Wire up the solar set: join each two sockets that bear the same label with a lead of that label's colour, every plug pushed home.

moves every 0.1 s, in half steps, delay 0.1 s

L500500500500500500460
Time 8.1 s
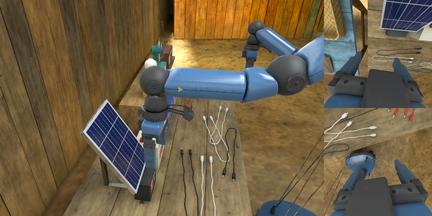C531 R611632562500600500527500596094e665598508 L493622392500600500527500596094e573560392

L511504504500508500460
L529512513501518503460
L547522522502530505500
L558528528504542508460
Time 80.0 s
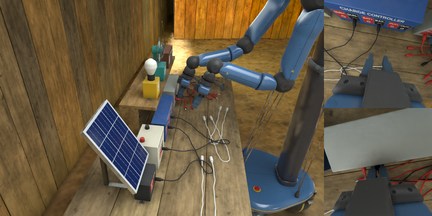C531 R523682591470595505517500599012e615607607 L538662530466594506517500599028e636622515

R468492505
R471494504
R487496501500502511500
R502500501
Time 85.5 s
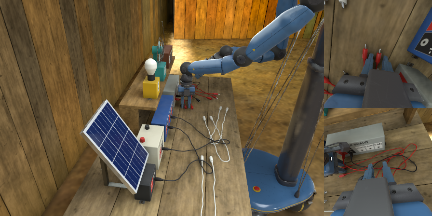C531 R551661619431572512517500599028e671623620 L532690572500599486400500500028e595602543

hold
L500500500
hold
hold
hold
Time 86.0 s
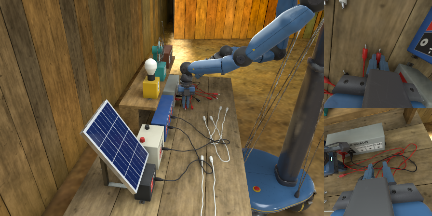C531 R551661619431572512517500599028e671623620 L532690572500599486400500500012e595602543

hold
L502476501500504500500
L505448498500512500500
L506430489500528500500
L505424481500542500500
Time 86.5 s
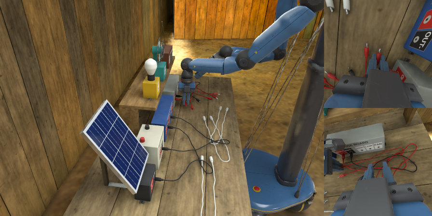C531 R551661619431572512517500599028e671623620 L532682572499599486400500507012e599605541

L502434465500550500500
L497450450499554497500
L492470442499554497500
L491484439498552499500
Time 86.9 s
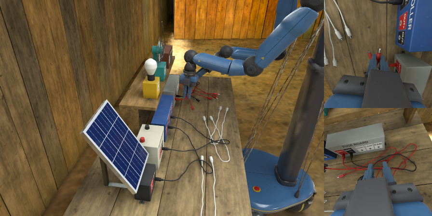C531 R551661619431572512517500599028e671623620 L532669564494599488410500544012e606611534

L493494438499552502500
L492498440500552500500
L492502442500554500500
L492504442500554500500
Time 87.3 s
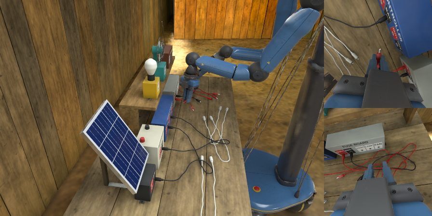C531 R551661619431572512517500599028e671623620 L530668550490599491435500576012e610615527

L492506440498552499500
L491506439497552501500
L491506437500554500500
L488506434500552500500
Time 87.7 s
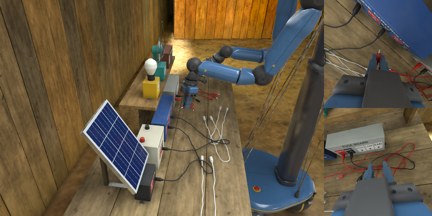C531 R551661619431572512517500599028e671623620 L528670536487599496471500596012e614617521

L486508429500552500500
L483512425498550499500
L474516433498538499500
L469518446499524502500
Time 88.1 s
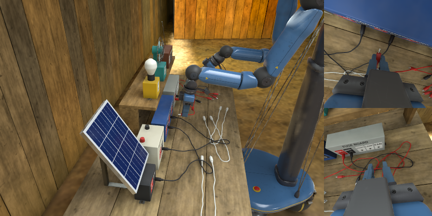C531 R551661619431572512517500599028e671623620 L525672520487599501509500600012e613617516

L472514471499512502500
L481510493
L489504502
hold
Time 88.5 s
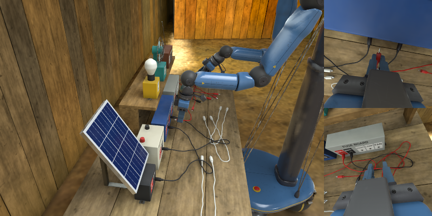C531 R551661619431572512517500599028e671623620 L519675515486599502517500599012e608615513

hold
hold
hold
L496506482
L490512462503500499500
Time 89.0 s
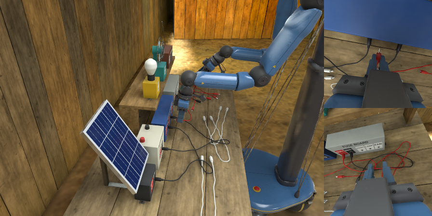C531 R551661619431572512517500599028e671623620 L519675515486599502517500599012e607614513

L486516452
L486518446
L484518445498502499500
L483516449
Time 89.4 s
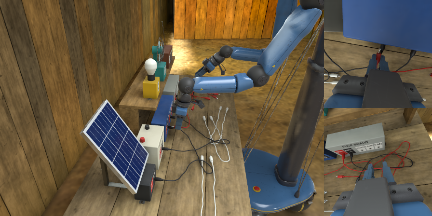C531 R551661619431572512517500599028e671623620 L516679503487599503517499599012e604613510

L480510467
L478504485
L478500496
R500500500 L482498502
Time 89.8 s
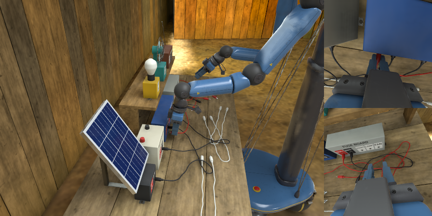C531 R551661619431572512517500599028e671623620 L511681497487599503517500598012e597609507

L482498504
L482498504
L486498503
hold
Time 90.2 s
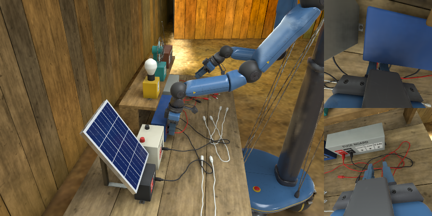C531 R551661619431572512517500599028e671623620 L508681498488599502517500599012e593606506

hold
L484496503
L475494504
L470492506
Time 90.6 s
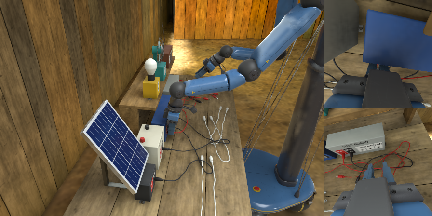C531 R551661619431571512517500599028e671623620 L507681498489599502517500599012e591605506

L468492505
L466492505
L471494504
L487496501
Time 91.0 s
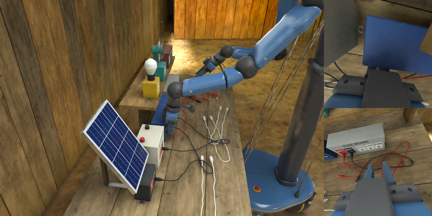C531 R552660619431571512517500599028e671623620 L506681498491600502517499599012e587601506

L503498499
L504498500
hold
hold
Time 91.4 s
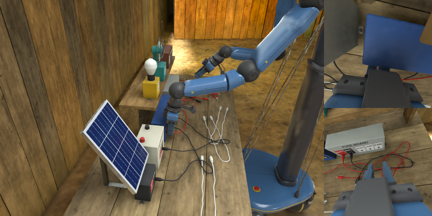C531 R550661619431572512517500599028e671623620 L506682498488599502517500599012e591605506

hold
L502498501500500500500 B500500500
hold
hold
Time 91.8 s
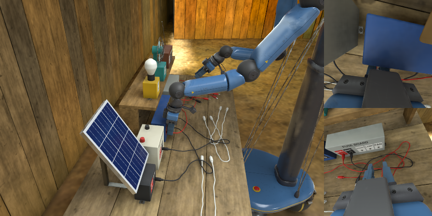C531 R551661619431572512517500599028e671623620 L506682498488599502517500599012e591605506

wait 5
L502498501500500500516
hold
hold
hold
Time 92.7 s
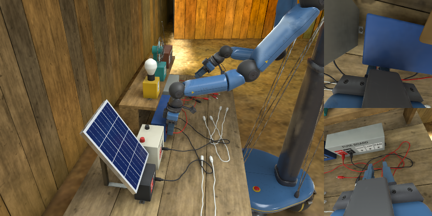C531 R551661619431572512517500599028e671623620 L506682498487599502517500599012e591605506

hold
hold
hold
R509500503498500495500 L503484499
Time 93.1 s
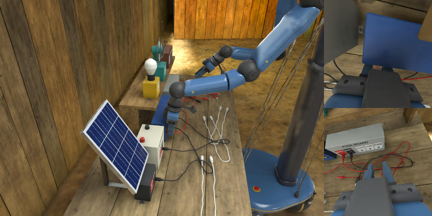C531 R551661619431572512517500599028e671623620 L507681498487599502517500599028e591605506

R523502506496500488500 L509460499502500501500
R536502511495500479500 L523442517502492501500
R547504517494500470500 L538436546501482503500
R551504519494500466500 L545450574499470502500
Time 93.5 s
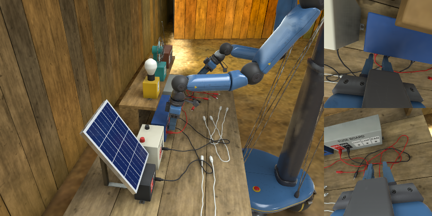C531 R557662621441580510517501599028e671622620 L510672501487599502513499599028e596608507

R549504518494500464500 L547472592499456502500
R542504518495500468500 L544490595499450504500
R537504516496500475500 L541500592500448504500
R526500510497500484500 L540502587500448504500
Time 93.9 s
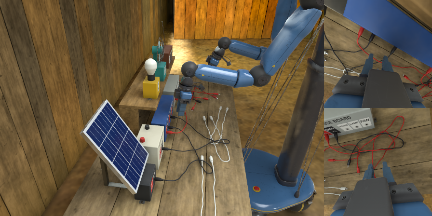C531 R567663625462592506517501599028e668623619 L520666521484599497479500598028e608615515

L540502581499448504500
L539502578499448502500
L539502580499450504500
L540504583499450504500
